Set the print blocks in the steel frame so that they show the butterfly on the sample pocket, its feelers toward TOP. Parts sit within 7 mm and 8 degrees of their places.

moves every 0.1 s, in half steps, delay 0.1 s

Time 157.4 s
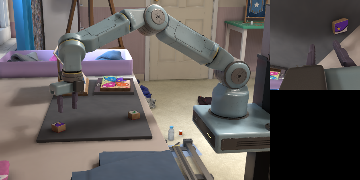C517 R444610531500600499431499428044e510547574

R478512456502490500500
R487514473500494500500
R493510491
R498504498
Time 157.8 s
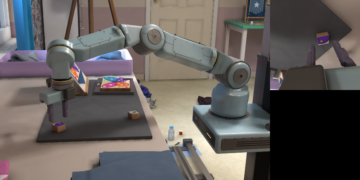C517 R440613522500600500436500423044e509557566

hold
hold
hold
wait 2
R498516498
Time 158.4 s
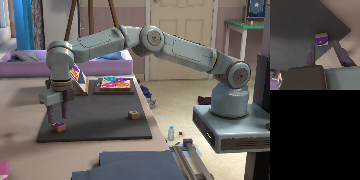C517 R440613522500600500436500423044e509557566

R498530498500502500500
R498524498
R498506500500500500485
R498500498
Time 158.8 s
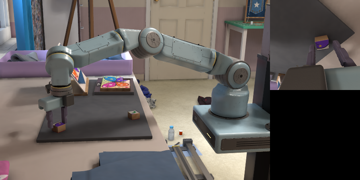C517 R440617522500600500435500424044e508559566

hold
hold
R500500500500500500495
hold
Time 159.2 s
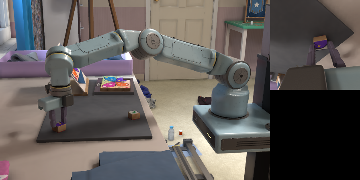C517 R439617522500600500435500424031e508559565

hold
R500478500
R500456504500502500500
R509448521500512500500
